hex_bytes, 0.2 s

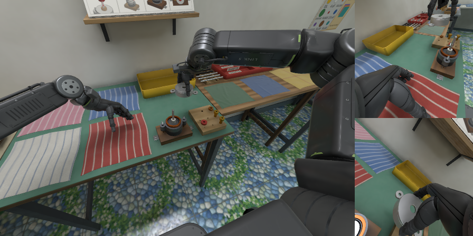R 27 293 463, 0 100 1, -33 0 94, 69, tips 11 -1 105, 20 81 107, 5 79 105, -8 36 47, -18 35 43. L -213 383 354, 39 83 -41, -35 -28 -90, 81, tips 13 10 103, 18 -89 104, 3 -90 105, -11 -90 102, -24 -88 86. Base. Head -20 45. Camera 467, 0 71 71, 100 0 0

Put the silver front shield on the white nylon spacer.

8D17437DA7FE7FF68654F800800800800800800800800800800800800800800800800800800800800800000800800800800800800800800800800800800800800800800800800800800
